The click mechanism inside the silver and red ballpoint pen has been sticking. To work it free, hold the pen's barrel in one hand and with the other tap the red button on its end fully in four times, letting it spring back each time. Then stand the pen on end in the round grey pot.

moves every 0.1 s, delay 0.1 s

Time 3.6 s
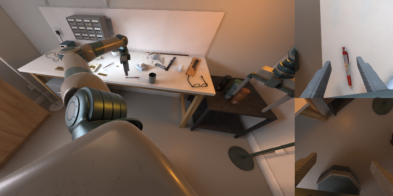C550 R634602329500600500556500417128e625544244 L456633437500600500502500600061e408562366

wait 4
L499498497
L499497496
hold
hold
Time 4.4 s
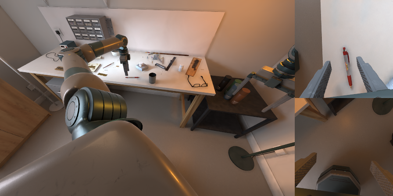C550 R634602329500600500556500417128e625544244 L456633436500600500502500600061e407562366

hold
L504507502500499500482
L507517504499498500471e513481512
L507530504e515479512
L505537502e515482512
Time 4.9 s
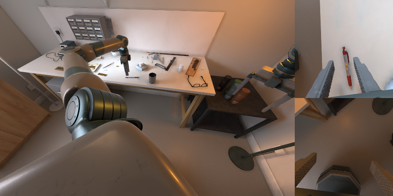C550 R634602329500600500556500417128e625544244 L457636437500600499501501600032e410558368

L502532500e511489508
L500522499e508493506
L499510498501500499500e504497503
L500503498501500499468e503498503
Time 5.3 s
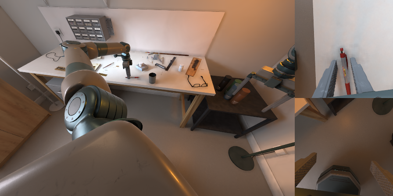C550 R634603329500600500556500417128e625544244 L458647438500600499501501600032e412556370

hold
hold
hold
L500496498
